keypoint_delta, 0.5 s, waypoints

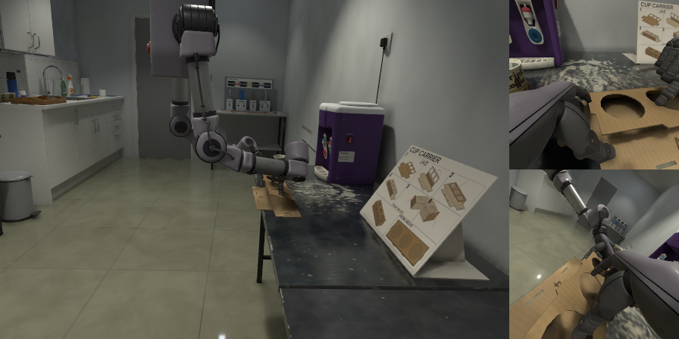R 112 385 1264, -8 97 25, -15 -26 95, 66, tips 15 -12 123, 25 94 127, 5 44 74, -11 40 66, -27 38 59. L 98 431 1412, 8 79 -60, -99 -3 -17, 49, tips 20 -1 124, 24 -88 125, 5 -44 73, -11 -40 65, -27 -37 59. Base. Camera 1192, 1 25 97, 100 -5 0

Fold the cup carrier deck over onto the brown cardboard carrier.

R508529478488500559477456548t500500500i500500500m500499500r500500500l500500500 L496513496501502504492504503t494498500i500498500m500500500r500500499l500500500 B500500500
